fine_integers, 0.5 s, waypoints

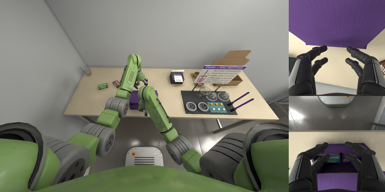R 424 -11 114, 14 0 -99, 0 100 0, 40, tips 18 -28 146, 18 28 146, -18 29 147, -18 -28 147. L 618 28 144, 0 -14 -99, 0 99 -14, 50, tips 18 33 147, 18 -33 147, -18 -33 146, -18 33 146. Base. Head 0 57. Camera 105 0 782, 54 0 -84, 0 -100 0
42394,-1149,11432,-46,30039,43,4019,1812,-2815,14615,1842,2804,14643,-1842,2934,14727,-1842,-2771,14688,61751,2848,14391,-24,31301,-2206,4950,1819,3262,14653,1842,-3289,14709,-1842,-3292,14641,-1842,3267,14632,0,0,0,14,9953

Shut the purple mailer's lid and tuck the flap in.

43908,-1187,9633,-25,29075,28,4029,1811,-2864,14618,1842,2814,14638,-1842,2787,14626,-1842,-2752,14694,56555,2779,14520,-41,31425,-1417,4928,1801,3286,14637,1842,-3313,14733,-1842,-3333,14603,-1842,3222,14614,2,-1,1,20,9953
